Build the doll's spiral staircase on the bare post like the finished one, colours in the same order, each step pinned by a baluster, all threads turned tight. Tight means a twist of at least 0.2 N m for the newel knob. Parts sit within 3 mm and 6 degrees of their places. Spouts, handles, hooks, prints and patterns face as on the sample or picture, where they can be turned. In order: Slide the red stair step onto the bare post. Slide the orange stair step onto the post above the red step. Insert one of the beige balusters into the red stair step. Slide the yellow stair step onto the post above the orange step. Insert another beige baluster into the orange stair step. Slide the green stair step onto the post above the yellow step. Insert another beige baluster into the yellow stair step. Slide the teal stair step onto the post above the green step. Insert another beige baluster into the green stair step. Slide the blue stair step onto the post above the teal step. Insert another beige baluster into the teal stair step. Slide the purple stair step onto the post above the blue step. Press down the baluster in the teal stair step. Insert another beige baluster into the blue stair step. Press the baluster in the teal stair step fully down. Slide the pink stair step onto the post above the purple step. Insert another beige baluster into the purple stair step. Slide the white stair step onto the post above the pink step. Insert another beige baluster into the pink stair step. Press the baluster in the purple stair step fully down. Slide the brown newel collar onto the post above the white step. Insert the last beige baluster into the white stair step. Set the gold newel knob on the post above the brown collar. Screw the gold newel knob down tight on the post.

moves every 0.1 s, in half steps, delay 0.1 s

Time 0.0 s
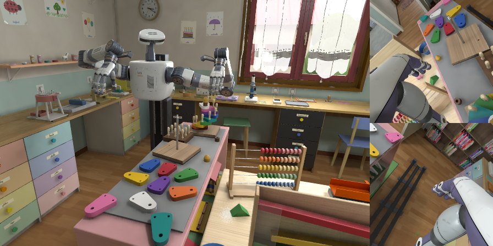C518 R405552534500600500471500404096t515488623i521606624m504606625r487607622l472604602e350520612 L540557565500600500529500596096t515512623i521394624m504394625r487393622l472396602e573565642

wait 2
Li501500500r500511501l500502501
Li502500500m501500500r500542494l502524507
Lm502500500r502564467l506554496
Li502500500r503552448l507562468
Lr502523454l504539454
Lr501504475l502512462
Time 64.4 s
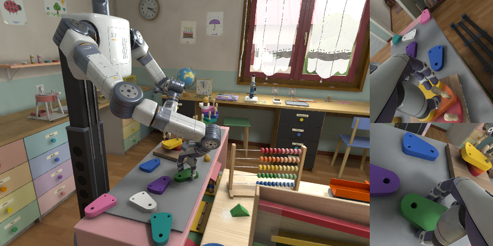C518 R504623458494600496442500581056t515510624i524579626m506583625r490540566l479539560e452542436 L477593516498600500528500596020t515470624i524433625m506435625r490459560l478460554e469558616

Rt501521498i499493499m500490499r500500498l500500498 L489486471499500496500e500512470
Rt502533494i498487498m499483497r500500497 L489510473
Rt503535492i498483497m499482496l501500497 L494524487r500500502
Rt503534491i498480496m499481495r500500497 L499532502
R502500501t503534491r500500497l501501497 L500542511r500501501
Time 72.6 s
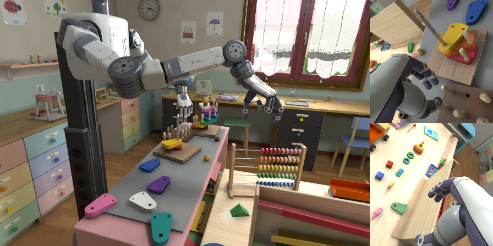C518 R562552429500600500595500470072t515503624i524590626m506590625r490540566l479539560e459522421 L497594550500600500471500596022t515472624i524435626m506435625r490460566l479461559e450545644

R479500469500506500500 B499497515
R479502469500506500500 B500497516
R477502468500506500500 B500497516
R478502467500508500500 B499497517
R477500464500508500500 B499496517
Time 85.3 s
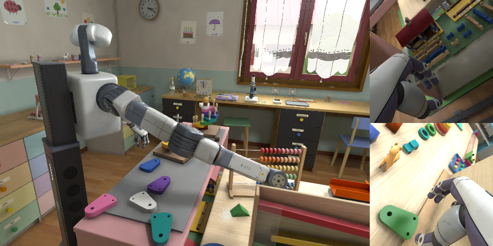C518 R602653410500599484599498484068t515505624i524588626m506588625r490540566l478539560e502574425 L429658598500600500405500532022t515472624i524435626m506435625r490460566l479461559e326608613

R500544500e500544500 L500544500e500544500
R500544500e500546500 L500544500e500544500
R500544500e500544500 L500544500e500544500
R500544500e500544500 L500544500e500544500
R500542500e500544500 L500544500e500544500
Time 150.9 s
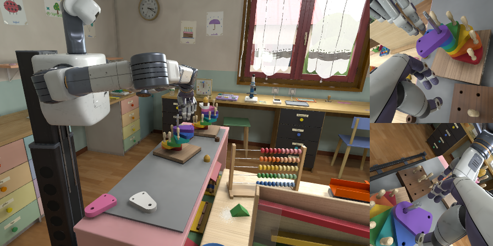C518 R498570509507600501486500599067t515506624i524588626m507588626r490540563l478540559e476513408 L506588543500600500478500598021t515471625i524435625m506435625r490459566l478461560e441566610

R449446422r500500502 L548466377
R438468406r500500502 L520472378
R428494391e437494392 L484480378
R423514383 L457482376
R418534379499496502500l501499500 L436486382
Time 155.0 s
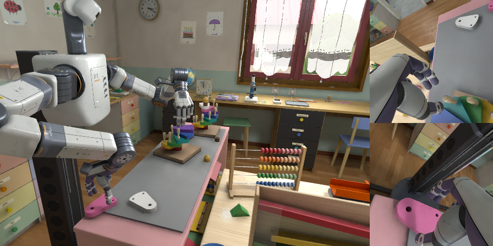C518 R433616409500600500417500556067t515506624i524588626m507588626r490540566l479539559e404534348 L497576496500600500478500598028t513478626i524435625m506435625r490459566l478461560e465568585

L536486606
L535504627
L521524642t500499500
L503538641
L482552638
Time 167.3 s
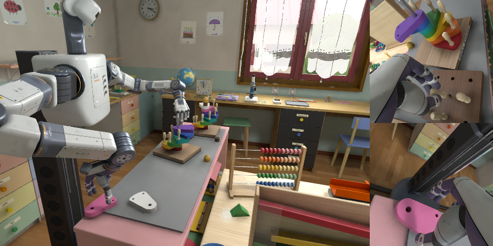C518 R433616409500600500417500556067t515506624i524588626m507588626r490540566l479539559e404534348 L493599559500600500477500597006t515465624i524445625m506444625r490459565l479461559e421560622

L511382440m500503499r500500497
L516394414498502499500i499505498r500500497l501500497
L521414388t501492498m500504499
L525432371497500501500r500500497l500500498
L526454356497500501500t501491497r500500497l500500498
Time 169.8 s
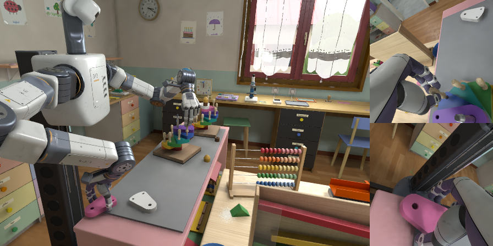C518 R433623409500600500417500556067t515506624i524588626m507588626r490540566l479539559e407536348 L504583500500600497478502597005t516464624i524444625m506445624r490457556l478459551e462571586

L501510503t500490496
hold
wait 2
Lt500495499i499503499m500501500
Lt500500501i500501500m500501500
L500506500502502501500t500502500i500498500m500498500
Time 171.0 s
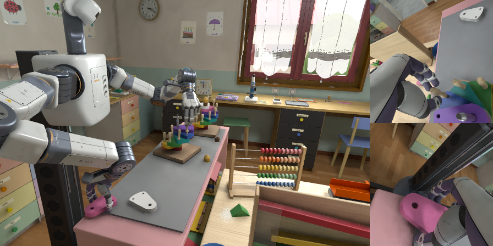C518 R433623409500600500417500556067t515506624i524588626m507588626r490540566l479539559e407536348 L504579500499600498479502598021t515472624i524435625m506436625r490459558l478460554e464569585

L507476475503500499500l501501504
L509500469505500498500i500501500r500501505l501501504
L506520479l500500502
L502526494r500500504
L503530503l500500501
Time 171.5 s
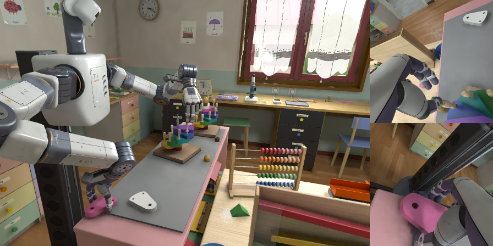C518 R433623409500600500417500556067t515506624i524588626m507588626r490540566l479539559e407536348 L506577495500600501479499598021t516471624i524435625m506435625r490460565l479461559e467568581

L506534502t499501501r500500501
L506536500
L504532499t498504501
L504526506t498506502
L506528508
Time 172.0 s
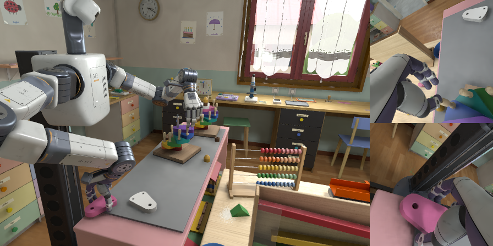C518 R433623409500600500417500556067t515506624i524588626m507588626r490540566l479539559e407535348 L506581495501600500479500598017t516467623i524435625m506435625r490460566l479461560e466570581

L504528506t498507502
L502524501t498508502
L499524497499500502500t498509502
Lt498510502
L500518500t498510502
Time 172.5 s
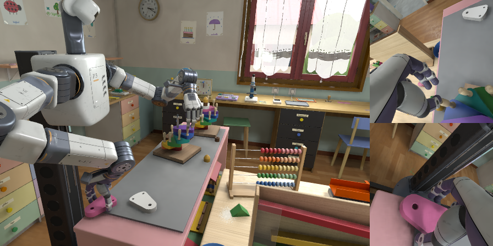C518 R432623409500600500417500556067t515506624i524588626m507588626r490540566l479539559e407536348 L506582495501600501479500598019t515469624i524435625m506435625r490460566l479461560e466570581

L501510503
L501494503t499510502
L497480501t500509502
L476480496
L455490488t502496499
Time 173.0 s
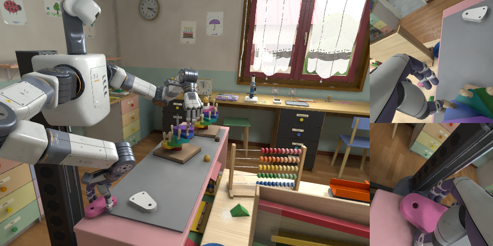C518 R433623409500600500417500556067t515506624i524588626m507588626r490540566l479539559e407536348 L506580495500600501478499598028t513478626i524435625m506435625r490460566l479461560e467569581

L448510486t501493499
L456526486
L476538491
L494538498
L503530497500498500500t500499499
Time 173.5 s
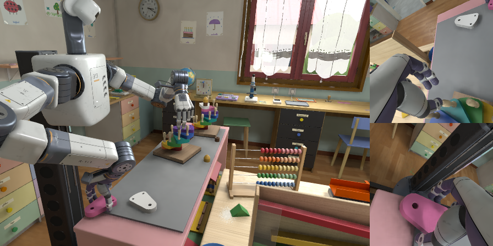C518 R433623409500600500417500556067t515506624i524588626m507588626r490540566l479539559e407536348 L496584492500600500479500598022t515472625i524435625m506435625r490460566l479461560e463573582

L504520495
L502524494
L499526496t501500500
L499524496
Lt502500501
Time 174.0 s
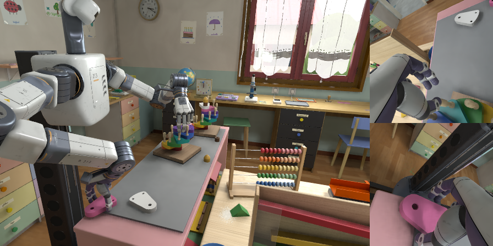C518 R432623409500600500417500556067t515506624i524588626m507588626r490540566l479539559e407535348 L496586491501600501477500597021t513471623i524435625m506435625r490460566l479461560e463574581

hold
L501524498
Lt503500501
Lt504499501
Lt504499502
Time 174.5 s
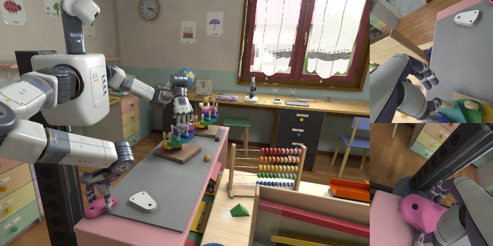C518 R432623409500600500417500556067t515506624i524588626m507588626r490540566l479539559e407536348 L496586490501600501478499597022t514472624i524435625m506435625r490460566l479461560e464574581

Rt500505500i500496500m500495500
L498524499t504499501
Rt500505500i500496500m500495500 L496522499t504499501
Rt500505500i500496500m500495500 L498518499t505499500
R503500499500502500500i500496500m500495500 L500510500
R503500499t500499500i500495500m500498500 L500492500
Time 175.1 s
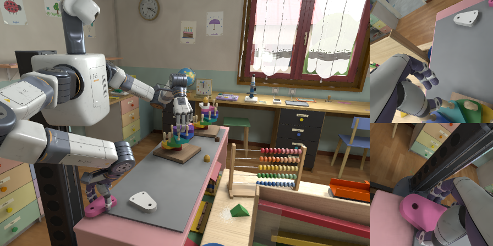C518 R433623409500600500417500556056t515511624i524582626m507582626r490540566l479539559e407536348 L495586490501600501478499597021t515471625i524435625m506435625r490460566l479461560e464574581

R503500499500502500500i500495500m500500499 L501470503
Ri500495500 L508452513t500500499
R500500500500502500500i500495500 L519446530t497500499
Rt500504500i500499500m500498500 L533462556
R501496503t501513499i500496499m500494499r500501498l500501499 L548480581
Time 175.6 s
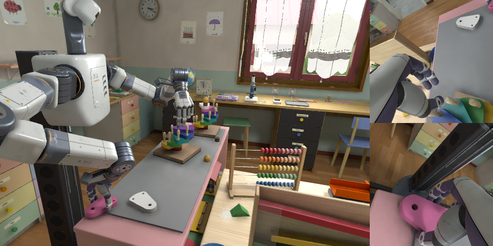C518 R433623409500600500418500558055t515509624i524577626m507582625r490540566l479539559e407535348 L498577494500600500478500598021t517471624i524435625m506435625r490460566l479461560e465569584

R508476513t501521498i499493499m500491499r500500497l500500497 L557504608
R516452527t501521497i499490498m499491498l501500497 L557520625
R532436554t501522497i499488498m499489498r500500497l501500497e543490505 L546536633
R545428576500502500500t501521497r500500497e574486512 L533544639
R559424596500506500500l500500498 L517554642
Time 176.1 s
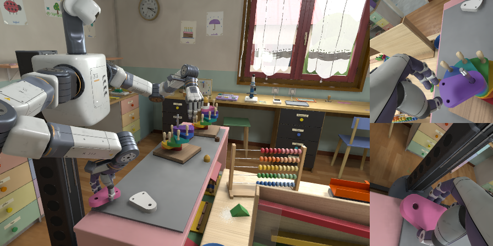C518 R437613417500600500418500558051t515512624i524577625m506580625r490540562l479539556e415534349 L510580524500600500478500597021t516471624i524435625m506435625r490460566l479461560e453566600

R565426604502508501500r500500497l500500498 L504558637
R569428610503508499500 L491560631
R567430609503508499500r500501497l500501498e616476556 L483558619
R568434612503508499500e614472566 L480550597
R570436614503508499500e609468575 L484542573
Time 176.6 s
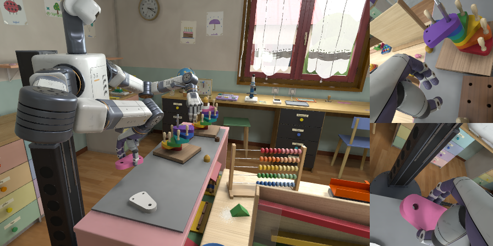C518 R454594444500600501422500563051t515512624i524577625m506580625r491540558l479540553e444528362 L509595557500600500478500597021t516471624i524435625m506435625r490460566l479461560e434565615

R571440615501508498500r499501499l500501499e603470586 L491528542
R571440615501508498500e593472591 L496516518
R571444615503508499500e581474593
R571446615503508497500r500501499l500501499e571472598
R573448616503508497500e563472603
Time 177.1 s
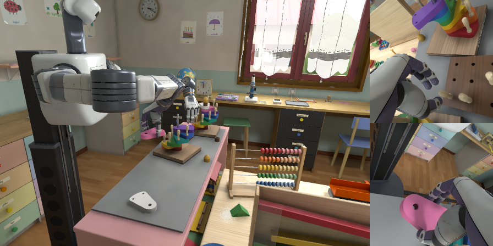C518 R472579474501600501427500568051t515512624i524577625m506580625r490541557l478541552e467521386 L507600565500600500478500597021t516471624i524435625m506435625r490460566l479461560e430564617

R573450617503508497500e556478609 L500500500
R574454620503508499500e548480615
R573460617501508498500e540482620
R569472610501506498500e530490617
R561484596501504496500e522502606
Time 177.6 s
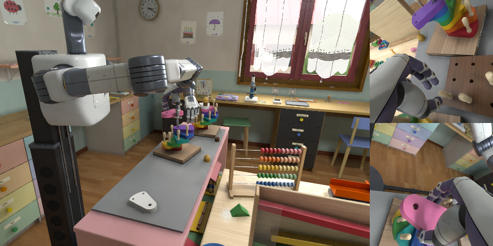C518 R490567505502600502432500573051t515512624i524577625m506580625r490542556l478542551e479516416 L507600565500600500478500598021t516471624i524435625m506435625r490460566l479461560e430564617

R547502570e512508579
R531514545
R517518519
R506514506
hold
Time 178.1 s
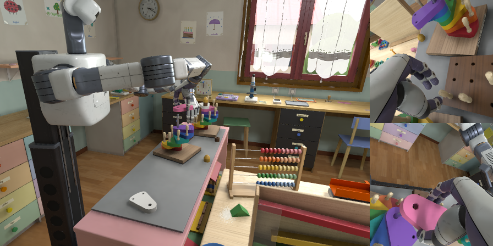C518 R499568519503600502433500574051t515512624i524577625m506580625r490542556l478542551e480518429 L507600565500600500478500597021t516471624i524435625m506435625r490460566l479461560e430564617

hold
hold
R501504498503502499500 L500506500
R499508497 L500514500
R497516497503502499500 L500530500
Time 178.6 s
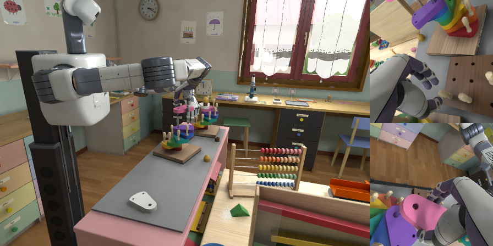C518 R499569518504600504433500574051t515512624i524577625m506580625r490542556l478542551e480519428 L507601565500600500478500597021t516471624i524435625m506435625r490460566l479461560e430564617

R497522497503502497500 L500540500
R499528497 L500536500
R500530500 L500522500
R500524500
R500516500 L500502500
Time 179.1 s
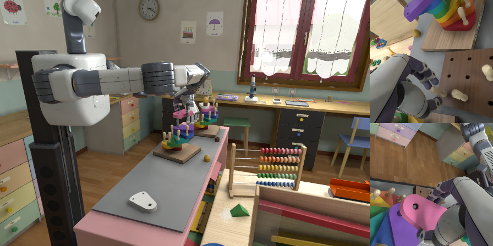C518 R498576518505600505434500575051t515512624i524577625m506580625r490542556l478542551e481523427 L507608565500600500478500597021t516471624i524435625m506435625r490460566l479461560e429567616

hold
hold
R500500500
hold
hold
R500506500e499492502
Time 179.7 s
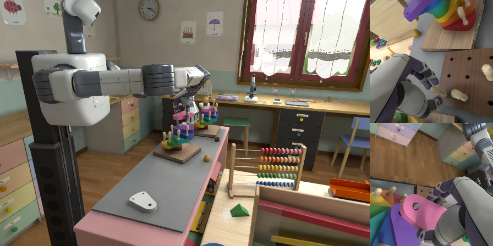C518 R498577518505600505434500575051t515512624i524577625m506580625r490542556l478542551e481523426 L507608565500600500478500597021t516471624i524435625m506435625r490460566l479461560e429567616

R500514500 Le501494503
R500528500 L500500500
R500542500
R500546500
R500538500
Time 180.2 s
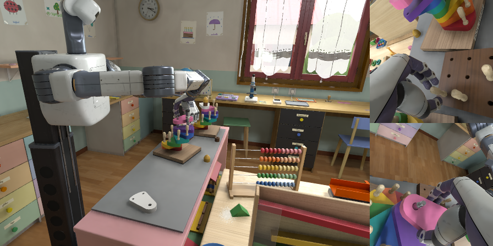C518 R498585518505600505434500575051t515512624i524577625m506580625r490542556l478542551e481527427 L507608565500600500478500597021t516471624i524435625m506435625r490460566l479461560e429566616

R500526500
R500514500
R500506500
hold
hold
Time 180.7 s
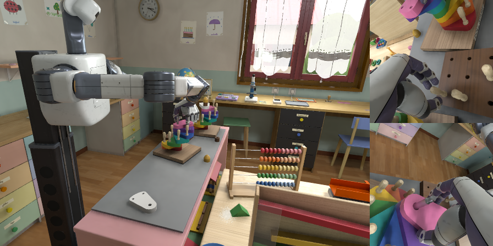C518 R498588518505600505434500575051t515512624i524576625m506580625r490542556l478542551e481529427 L507608565500600500478500597021t516471624i524435625m506435625r490460566l479461560e429566616

hold
Rt500511499i499494499m500495499r500501500 L500500500500502500500t499496500i500505500m500505500
Rt500501500i500499500m500499500r500500499
Rt500498500i500502500m500502500r500499500 Li500505500m500505500
R500500500500498500500t500496500i500504500m500504500r500499500 Lt500496500i500505500m500505500
R500496500t500493500i500511500m500508500r500499502l500499501 L500500500500502500500i500505500m500505500
R498490499r500499503l501497503 Lt500496500i500505500m500505500
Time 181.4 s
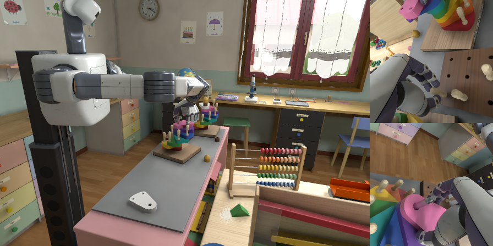C518 R498588518505600505433500574057t515509624i524580625m506583625r490541556l478542551e481529427 L507608565500600500479500598009t515466624i524442626m506442625r490460566l479461560e429566616

R496472494t500498500i500506500m500504500r500499507l500499504 L500494500t500501500i500506500m500505500
R492458487500498500500l500499503 L500486500t500497499i499502499m500501499
R478454467498490499500l500500502e494466468 L500464500t501492497i499503498m500502498r500500498l500500498
R463460442498482499500r500500502l500500503e491468448 L499438496t502486496i498503498m500502498r500500497l501500497
R444472412498466499500r500500502e487480429 L499408478i499504498m500503498
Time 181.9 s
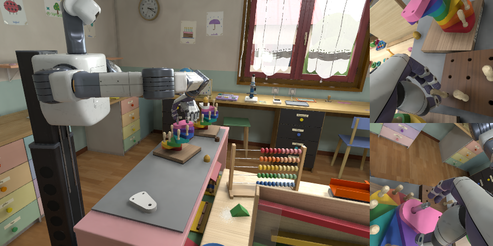C518 R495580513505600505430500571067t515505624i524588625m506588625r490540563l478540555e480523421 L507603565500600500479500598006t515465624i524444625m506445625r490460565l478461559e430564617

R434486389496450501500r500500502e483492424 L499388455t501489497i499506498m500504498r500500497l501499497
R431502373496440501500r500500502l501500502e479500422 L502382424497500501500m500505498r500500497
R432514369495436502500e476508424 L504388400t501491497l500500498
R438524365495432502500e473514422 L505400381r500500497l500500498
R446532361493432502500l500499501e469512425 L505414368498498499500
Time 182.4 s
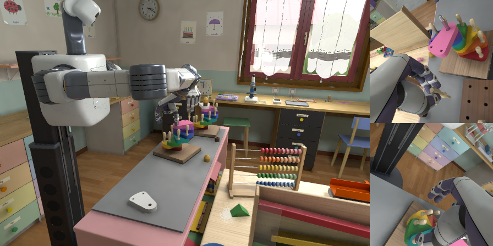C518 R479579484504600504405502532067t515506624i524588625m506588625r490540566l479540559e475523400 L508575548500600499479501598004t515464624i525444626m506444625r491460561l479460555e446560610

R454540360493434502500e465514426 L504438365r500499497l500499498
R461544361495432502500e461514426 L503458367
R470552360495432502500e459518432 L503488386498500499500
R480556361495432502500e454518433 L504512412r499499498l500499498
R485564363495434502500e452522434 L503536444
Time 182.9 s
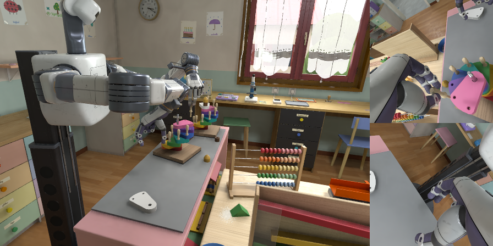C518 R469590448502600502404503474067t515506624i524588625m506588625r490540566l478539560e464527381 L509564516501600498479502598004t515464624i525444626m506445625r491459558l479459553e463560593

R490568369495434502500e449524439 L501546467
R493576378496440501500e449522446 L499540485498500499500e493516495
R495584394497450501500e454528456 L498528495r500498500e496512501
R500576423497468501500 L502508501e495504502
R498568453497484501500
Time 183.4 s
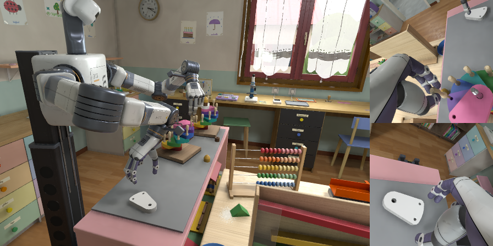C518 R467608418500600501428501430067t515506624i524588625m506588625r490540566l478539560e452533369 L509573509501600498478502598004t515464624i525444626m506445625r490457556l478459551e463564591

R499544478498494499500
R500524494
R501510498
R500504500
hold
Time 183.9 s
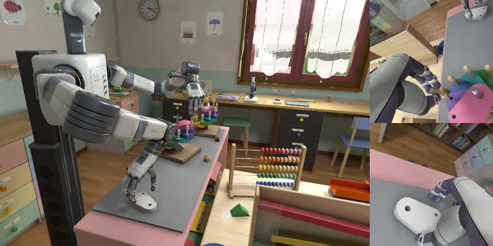C518 R467616414500600500431500427067t515506624i524588625m506588625r490540566l478539560e452536368 L509573510501600497478503598004t515464624i525444626m506445625r490457556l478459551e463564591

hold
R500504500 L500504500
R500512500 L502508501
R500526500 L502516501
R500534500 L502522501
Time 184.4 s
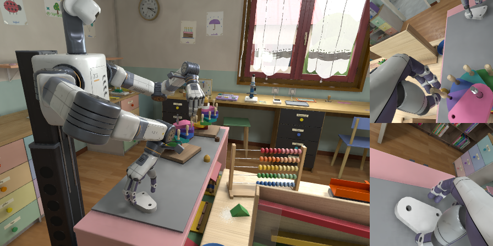C518 R467619414500600500431500427067t515506624i524588625m506588625r490540566l478539560e452537369 L510574510501600497478503598004t515464624i525444626m506445625r490457556l478459551e462565591

R502530501 L500524500
R500520500 L500524500
L498522499t502491497i498507497m500504498
L500520500
hold
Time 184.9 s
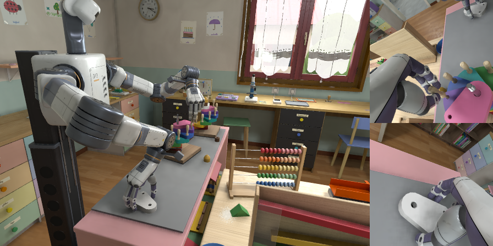C518 R467623414500600500431500427067t515506624i524588625m506588625r490540566l478539560e453539369 L510578509501600497478503598004t515464624i524444625m506446624r490457556l478459551e461567591

hold
Lm500501500
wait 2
Rt500505500i500495500m500495500 L500508500502498501500t501495499i499504499
Lt500501500i500501500m500501500
R502500501499502502500i500495500m500495500 Lt500502500i500498500m500498500
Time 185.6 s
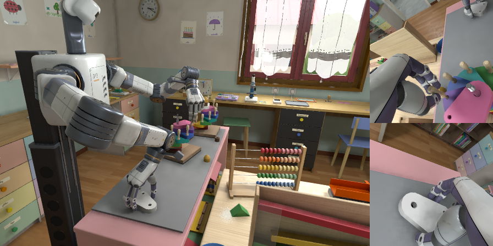C518 R467623414500600500431500427060t515509625i524584625m506585625r490540566l478539560e453539369 L510579509501600498478503597005t515464624i525444625m506446624r490457556l478459551e461567591

Rt500504500i500495500m500495500 L501502503t500504500i500496500m500496500
Rt500504500i500495500m500495500 L501482503t500506500i500492500m500490500r500501502l500501501
Rt500499500i500495500m500499500 L500460500t500507500i499492499m500490500r500502506l501503503
R498500499500502500500i500495500m500501500 L501448492t500503501i499495500m500494501r500501504l500502505
Rt500501500i500499500m500499500 L502452484502500501500r500503504l500501503
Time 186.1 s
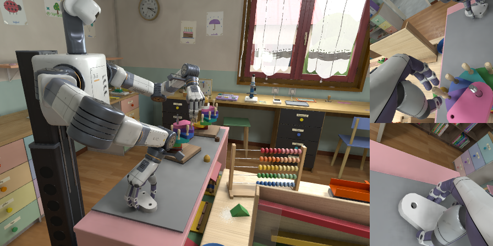C518 R467623414499600500430500428056t515509625i524578626m506582626r490540566l478539560e453539370 L510573509501600498478502597022t515472624i524435625m506435625r490458561l479461554e463564591

Rt500511499i500498499m500495499r500500499l501500499 L505474474504500501500r500502504l500500502
Rt501519498i499495499m500491498r500500497l501500497 L506500470504500501500l501500502
Rt501522497i499491499m500490498 L505520480r500499503
R502496501m500490498r500500497l501500497 L502528494r500500502
R501480504t501521497i499489499m500488498r500500497l501500497 L504534501l500500502
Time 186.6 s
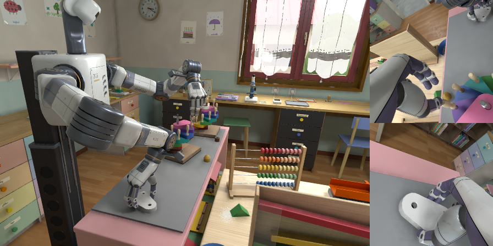C518 R467623414499600500430500429052t515512624i524578625m506581625r490540563l479539557e453539370 L511572504500600500477500597020t515470625i524435625m506435625r490460565l479461557e466563586

R503462510r500500497 L508540503r500500501
R507444517500502500500r500500497l500500498 L508542503t499504500l500500502
R511432529500504500500r500500497l500500498 L504536501
R515424546500510500500e525460520 L502534505t500506501
R519422560500516500500e538444535 L504536506e490514505
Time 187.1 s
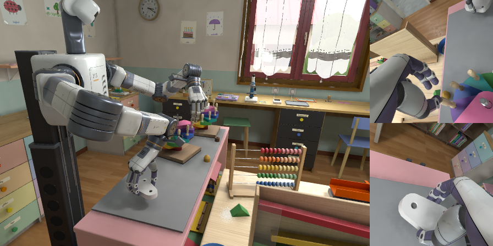C518 R468609420500600500427500431052t515512624i524577626m506580626r491539559l479539553e455533371 L512576504501600500477500597018t515468622i524435625m506435625r490460566l479461559e465565586

R527424573500526500500t501522497r499501498l500501499e542444543 L506538506t500507503
R529426585502536501500e543460552 L504540501t500509503
R530434594502542501500e539472550 L500540500t500510503
R531440596504542501500r500502499l500501499e540482555 L501538498t500512504
R533446599504542501500e537484556 L503534499t500512504
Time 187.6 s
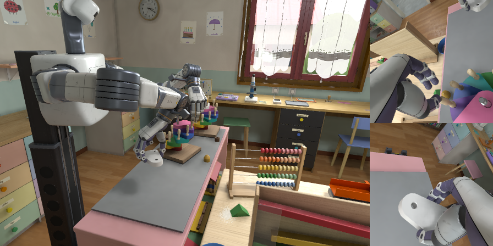C518 R474590441501600501410501456052t515512624i524577626m506580626r490541557l479540552e466523384 L511576504501600500477500597017t514467623i524435625m506435625r490460566l479461559e466565586

R534450601504544501500e536482560 L502526501t501513504
R532454605502544501500e534480565 L501508503t501512503
R536454608502544501500r500501499l500501499e532484565 L502488507t501511502
R534458608504542501500e528488563 L499476521497500501500
R527460608504540501500e526494564 L492470540t500498499
